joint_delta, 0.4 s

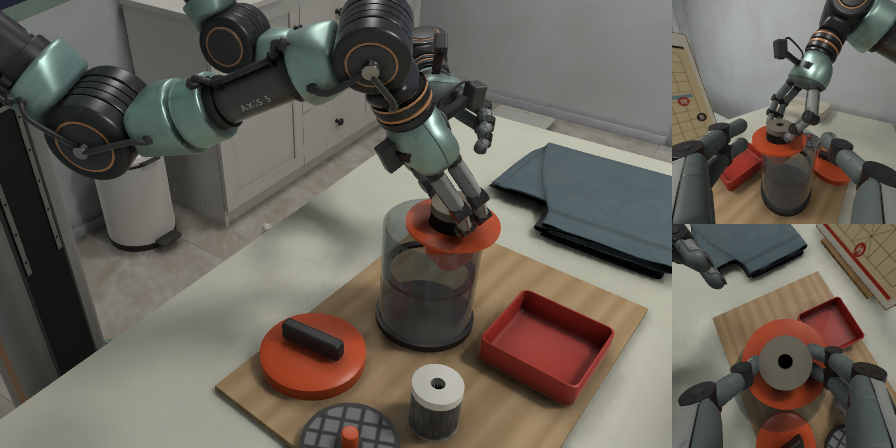R joints 38 -11 78 8 -95 53, 664 -79 983, 33 33 -88, 70 -72 0, 45, tips 0 -31 145, 12 32 146, -12 32 146. L joints 28 0 69 84 -74 8, 633 17 1020, 28 -96 -8, -96 -29 0, 80, tips 0 49 146, 12 -48 147, -12 -48 147. Torso joints 756. Base. Camera 720 -687 1372, -25 78 -57, 95 30 0

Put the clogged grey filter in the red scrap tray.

R500498530499470505485t500531487i500473492m500474492 L500500501500500500501t500501500i500500500m500500500 B500500500
